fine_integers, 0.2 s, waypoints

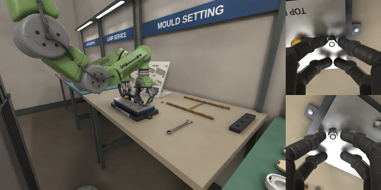R 488 -94 70, 0 0 -100, -55 84 0, 20, tips 19 -18 147, 18 18 146, -18 18 147, -18 -18 146. L 485 120 70, 0 0 -100, 11 99 0, 14, tips 18 13 145, 18 -17 146, -18 -9 143, -18 9 143. Base. Camera 62 -655 325, 57 77 -29, 80 -60 -3
48825,-9405,7011,-8990,30082,-5,1984,1872,-1778,14694,1842,1805,14619,-1842,1843,14690,-1842,-1791,14633,48508,12049,7002,1717,31343,45,1439,1759,1300,14460,1842,-1739,14591,-1842,-884,14309,-1842,862,14313,0,0,0

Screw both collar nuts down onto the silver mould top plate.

48790,-9403,7025,-8989,30079,-3,1966,1867,-1730,14687,1842,1766,14610,-1842,1831,14694,-1842,-1803,14629,48434,12738,7029,-4840,31031,57,1736,1859,1700,14560,1842,-1761,14551,-1842,-1584,14509,-1842,1562,14513,-4,-3,4
